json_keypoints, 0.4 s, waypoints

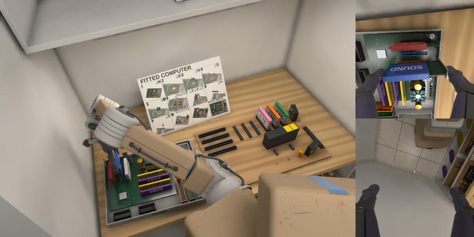R 403 -242 380, 0 0 -100, 0 100 0, 126, tips 0 -74 146, 0 74 147. L -158 696 136, 1 0 -100, 32 95 0, 112, tips 0 64 147, 0 -64 148. Base. Camera -198 0 1006, 31 61 -73, 84 -53 -9
{"right": {"points": [403.6, -242.1, 499.6, 403.3, -315.2, 379.6, 403.3, -169.1, 379.6], "thumb": [0.0, -74.4, 146.1], "index": [0.0, 73.6, 146.7]}, "left": {"points": [-158.3, 696.4, 256.3, -136.7, 758.4, 136.1, -178.5, 633.4, 136.4], "thumb": [0.0, 64.4, 147.3], "index": [0.0, -64.0, 147.9]}, "base": [0.0, 0.0, 0.000]}

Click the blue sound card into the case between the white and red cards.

{"right": {"points": [403.8, -242.3, 499.6, 403.4, -315.3, 379.6, 403.5, -169.2, 379.6]}, "left": {"points": [-161.3, 697.0, 218.4, -142.9, 752.8, 98.5, -179.9, 641.6, 98.4], "thumb": [0.0, 47.2, 149.8], "index": [0.0, -37.1, 150.6]}}
